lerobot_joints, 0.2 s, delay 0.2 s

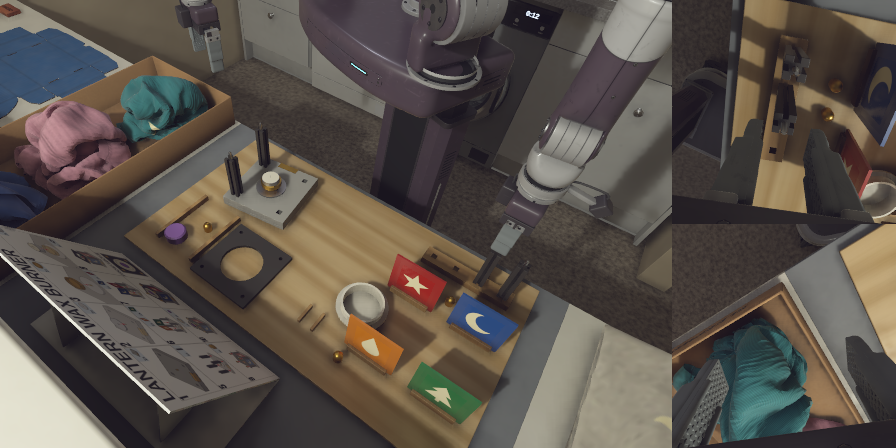R joints 21 18 29 123 0 10 -21, 312 -288 206, 0 0 -100, 0 100 0, 94. L joints 84 29 24 128 -57 0 -97, 87 442 169, 0 -1 -100, 94 35 -1, 34. Torso joints 814. Base. Camera 595 617 720, -39 -50 -78, -83 56 6
{"right_j1.pos": 21.5, "right_j2.pos": 18.4, "right_j3.pos": 28.8, "right_j4.pos": 122.9, "right_j5.pos": -0.5, "right_j6.pos": 9.9, "right_j7.pos": -21.0, "right_grip.pos": 100, "left_j1.pos": 83.9, "left_j2.pos": 28.9, "left_j3.pos": 24.1, "left_j4.pos": 127.5, "left_j5.pos": -56.9, "left_j6.pos": 0.1, "left_j7.pos": -96.7, "left_grip.pos": 37, "t1.pos": 814.1, "forward.pos": 0.0, "left.pos": 0.0, "turn_left.pos": 0.0}

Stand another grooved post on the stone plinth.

{"right_j1.pos": 21.5, "right_j2.pos": 18.4, "right_j3.pos": 28.8, "right_j4.pos": 122.9, "right_j5.pos": -0.4, "right_j6.pos": 9.9, "right_j7.pos": -21.0, "right_grip.pos": 100, "left_j1.pos": 83.9, "left_j2.pos": 26.2, "left_j3.pos": 32.7, "left_j4.pos": 121.6, "left_j5.pos": -57.3, "left_j6.pos": 0.1, "left_j7.pos": -96.8, "left_grip.pos": 37, "t1.pos": 814.1, "forward.pos": 0.2, "left.pos": 0.0, "turn_left.pos": 0.0}
